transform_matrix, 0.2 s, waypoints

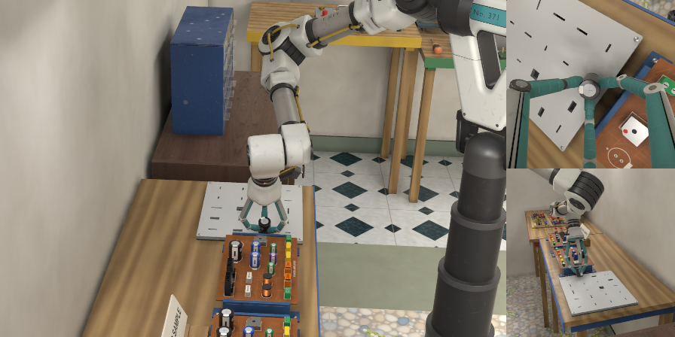R 288 -409 30, -33 -32 -89, 63 63 -46, 22, tips 0 -18 198, 13 11 199, -15 6 199. Base. Camera 1445 791 1033, -61 -65 -45, -74 67 2
matrix: -0.707 0.627 -0.327 0.288 0.707 0.631 -0.320 -0.409 0.005 -0.457 -0.889 0.030; gripper: 0.022; thumb: 0.000 -0.018 0.198; index: 0.013 0.011 0.199; middle: -0.015 0.006 0.199
base: 0.000 0.000 0.000

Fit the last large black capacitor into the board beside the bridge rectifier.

matrix: -0.707 0.662 -0.248 0.287 0.707 0.660 -0.255 -0.408 -0.005 -0.355 -0.935 0.036; gripper: 0.052; thumb: 0.000 0.021 0.180; index: -0.033 -0.020 0.169; middle: 0.034 -0.020 0.168
